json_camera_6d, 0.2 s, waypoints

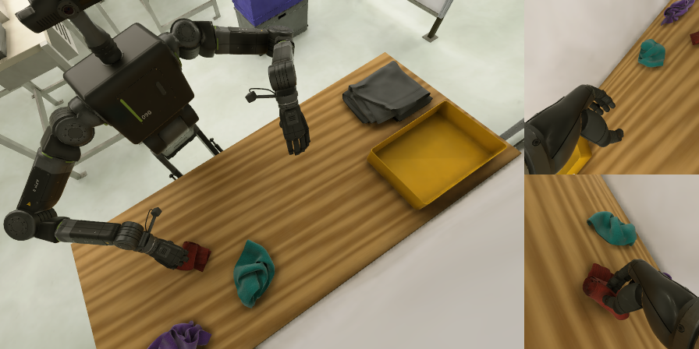R -300 296 931, 9 40 91, 89 37 -25, 7, tips 16 33 125, 21 56 126, 5 55 126, -12 49 122, -28 50 109. L 94 -103 824, 14 40 91, -23 -88 42, 45, tips 15 -17 125, 21 -77 125, 4 -77 125, -13 -76 121, -27 -79 109. Base. Camera 1786, -14 -40 -91
{"right": {"position": [-0.300, 0.296, 0.931], "rotation": [0.438, -0.839, 0.324, 0.895, 0.371, -0.248], "gripper": 0.007, "thumb": [0.016, 0.033, 0.125], "index": [0.021, 0.056, 0.126], "middle": [0.005, 0.055, 0.126], "ring": [-0.012, 0.049, 0.122], "little": [-0.028, 0.050, 0.109]}, "left": {"position": [0.094, -0.103, 0.824], "rotation": [-0.964, 0.263, 0.031, -0.226, -0.877, 0.423], "gripper": 0.045, "thumb": [0.015, -0.017, 0.125], "index": [0.021, -0.077, 0.125], "middle": [0.004, -0.077, 0.125], "ring": [-0.013, -0.076, 0.121], "little": [-0.027, -0.079, 0.109]}, "base": [0.000, 0.000, 0.000]}

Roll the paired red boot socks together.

{"right": {"position": [-0.289, 0.297, 0.924], "rotation": [0.380, -0.864, 0.330, 0.925, 0.367, -0.104], "gripper": 0.000, "thumb": [0.016, 0.046, 0.120], "index": [0.020, 0.046, 0.123], "middle": [0.005, 0.051, 0.124], "ring": [-0.012, 0.048, 0.121], "little": [-0.028, 0.050, 0.109]}, "left": {"position": [0.094, -0.103, 0.824], "rotation": [-0.964, 0.263, 0.030, -0.226, -0.877, 0.424], "gripper": 0.044, "thumb": [0.015, -0.016, 0.124], "index": [0.021, -0.076, 0.125], "middle": [0.005, -0.077, 0.125], "ring": [-0.013, -0.077, 0.122], "little": [-0.028, -0.079, 0.110]}, "base": [0.000, 0.000, 0.000]}
